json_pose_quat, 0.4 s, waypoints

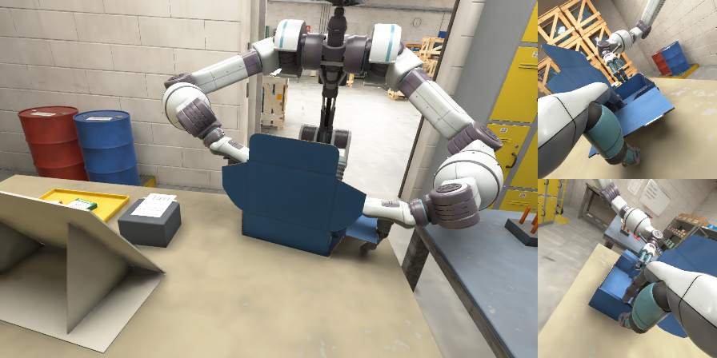R 699 -143 97, 3 16 -99, 5 99 16, 25, tips 21 35 154, 30 80 155, 5 81 155. L 740 161 40, 1 -41 -91, 2 91 -41, 67, tips 23 -9 153, 30 -96 155, 6 -97 154. Base. Camera 1394 97 498, -87 -23 -44, -28 96 6
{"right": {"position": [0.699, -0.143, 0.097], "rotation": [0.013, 0.024, 0.996, 0.080], "gripper": 0.025, "thumb": [0.021, 0.035, 0.154], "index": [0.030, 0.080, 0.155], "middle": [0.005, 0.081, 0.155]}, "left": {"position": [0.740, 0.161, 0.040], "rotation": [0.008, 0.011, 0.978, -0.210], "gripper": 0.067, "thumb": [0.023, -0.009, 0.153], "index": [0.030, -0.096, 0.155], "middle": [0.006, -0.097, 0.154]}, "base": [0.000, 0.000, 0.000]}

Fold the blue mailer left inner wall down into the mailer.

{"right": {"position": [0.704, -0.143, 0.092], "rotation": [0.010, 0.024, 0.996, 0.081], "gripper": 0.030, "thumb": [0.021, 0.036, 0.154], "index": [0.029, 0.081, 0.155], "middle": [0.005, 0.093, 0.160]}, "left": {"position": [0.745, 0.160, 0.035], "rotation": [0.005, 0.010, 0.977, -0.212], "gripper": 0.055, "thumb": [0.022, -0.017, 0.153], "index": [0.030, -0.089, 0.154], "middle": [0.006, -0.092, 0.154]}, "base": [0.000, 0.000, -0.003]}
